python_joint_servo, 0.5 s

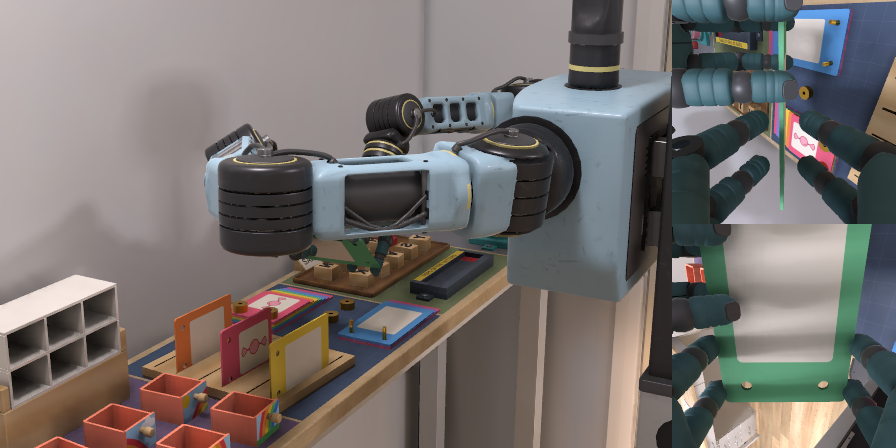R joints 76 44 -79 121 -82 55 -23, 375 29 981, -6 69 -73, 5 -72 -69, 84, tips 19 -50 131, 19 51 131, -19 51 131, -19 -50 131. L joints 96 61 -99 117 -58 46 137, 438 65 1001, 6 -74 -67, -6 67 -74, 20, tips 19 18 131, 19 -18 131, -19 -18 131, -19 18 131. Torso joints 672. Base. Camera -336 1298 1455, 48 -83 -29, -87 -50 -1
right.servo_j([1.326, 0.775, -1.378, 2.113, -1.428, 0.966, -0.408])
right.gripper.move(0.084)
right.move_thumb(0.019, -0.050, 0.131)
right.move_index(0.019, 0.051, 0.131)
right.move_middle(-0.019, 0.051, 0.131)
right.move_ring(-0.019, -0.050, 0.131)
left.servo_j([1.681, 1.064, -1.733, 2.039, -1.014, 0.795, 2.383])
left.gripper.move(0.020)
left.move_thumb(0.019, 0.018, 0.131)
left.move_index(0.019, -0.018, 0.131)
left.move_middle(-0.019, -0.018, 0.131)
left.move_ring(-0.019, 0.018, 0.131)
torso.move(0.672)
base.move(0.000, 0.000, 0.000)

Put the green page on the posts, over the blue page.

right.servo_j([1.372, 0.823, -1.405, 2.196, -1.543, 0.982, -0.181])
right.gripper.move(0.069)
right.move_thumb(0.019, -0.034, 0.131)
right.move_index(0.019, 0.027, 0.131)
right.move_middle(-0.019, 0.026, 0.131)
right.move_ring(-0.019, -0.027, 0.131)
left.servo_j([1.707, 1.081, -1.690, 1.991, -0.939, 0.972, 2.263])
left.move_middle(-0.019, -0.019, 0.131)
